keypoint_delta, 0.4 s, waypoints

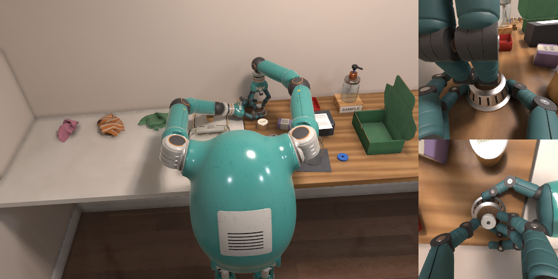R 167 1158 1602, 1 100 -1, -99 1 -10, 29, tips 0 -24 145, 12 23 147, -12 22 147. L 160 1198 1599, 92 31 25, 21 14 -97, 78, tips 0 41 146, 12 -69 147, -12 -40 147. Base. Camera 1216, -5 65 76, 100 8 0

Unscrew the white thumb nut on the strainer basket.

R500501499489501457511501544t500500500i500500500m500499500 L500505499497501515504504486t500490499i500500500m500520497 B500500500
